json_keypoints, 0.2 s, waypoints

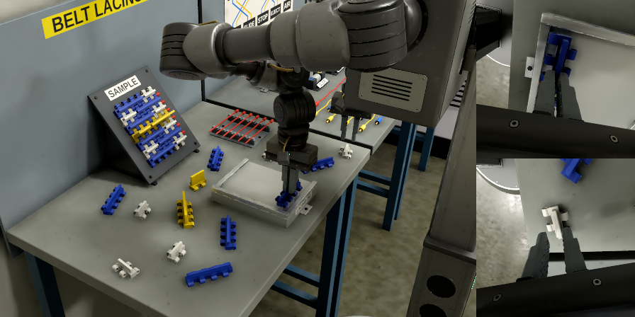R 238 -205 61, 0 0 -100, 98 19 0, 19. L 262 113 71, 0 0 -100, 100 0 0, 5. Base. Camera -181 1057 815, 44 -71 -54, -85 -53 0
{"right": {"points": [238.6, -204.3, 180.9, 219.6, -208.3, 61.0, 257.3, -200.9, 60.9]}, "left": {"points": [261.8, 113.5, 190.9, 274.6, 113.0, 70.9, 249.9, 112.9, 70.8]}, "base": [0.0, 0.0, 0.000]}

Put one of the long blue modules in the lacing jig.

{"right": {"points": [238.6, -204.3, 181.2, 219.5, -208.2, 61.2, 257.3, -200.9, 61.1]}, "left": {"points": [262.3, 114.8, 189.7, 272.7, 114.3, 69.8, 252.7, 114.2, 69.7]}}
